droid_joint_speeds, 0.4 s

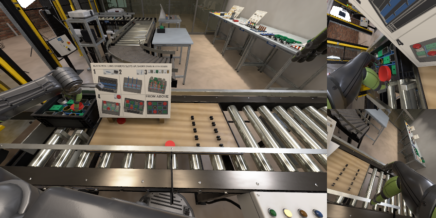R joints 140 64 -92 107 -82 97 -136, 404 -294 435, 0 0 -100, 100 0 0, 96, tips 15 -12 123, 21 106 124, 4 106 125, -13 107 122, -28 104 102. L joints 79 81 -77 110 46 -96 55, 413 521 161, -28 32 -90, -79 -61 2, 32, tips 15 -13 125, 15 -76 125, 7 -45 63, -10 -42 56, -22 -42 51. Torso joints 460. Base. Head 10 47. Camera 100 15 555, 67 12 -73, 17 -98 0

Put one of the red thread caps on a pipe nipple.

[0.00, 0.00, 0.00, 0.00, 0.00, 0.00, 0.00, 0.00, 0.000, 0.000, 0.000, 0.000, 0.000, 0.000, 0.000, 0.000, 0.000, 0.000, 0.000, 0.000, 0.000, 0.000, 0.000, 0.07, 0.01, -0.20, -0.76, -0.02, 0.25, -0.05, 0.82, 0.000, 0.000, 0.000, 0.000, 0.000, 0.000, 0.000, 0.000, 0.000, 0.000, 0.000, 0.000, 0.000, 0.000, 0.000, 0.001, 0.000, 0.000, 0.000, 0.00, 0.00]
